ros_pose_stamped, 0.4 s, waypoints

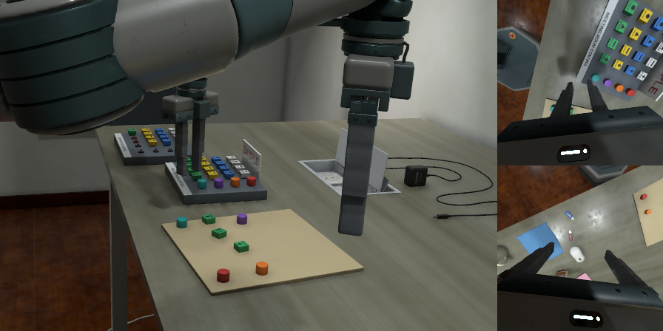R 674 -341 283, 0 0 -100, 29 96 0, 128. L 481 353 87, 0 1 -100, 71 70 0, 34. Base. Camera 491 -1001 534, 9 95 -31, 100 -7 5
right_pose: {position: {x: 0.6736, y: -0.3410, z: 0.2830}, orientation: {x: -0.144, y: -0.990, z: 0.000, w: 0.000}}
right_gripper: {position: 0.1280}
left_pose: {position: {x: 0.4811, y: 0.3528, z: 0.0870}, orientation: {x: -0.387, y: -0.922, z: -0.004, w: 0.003}}
left_gripper: {position: 0.0344}
base: {forward: 0.0000, left: 0.0000, turn_left: 0.000}

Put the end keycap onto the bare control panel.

right_pose: {position: {x: 0.6736, y: -0.3417, z: 0.2826}, orientation: {x: -0.144, y: -0.990, z: -0.001, w: 0.000}}
left_pose: {position: {x: 0.5238, y: 0.2325, z: 0.0605}, orientation: {x: -0.518, y: -0.855, z: 0.001, w: -0.001}}
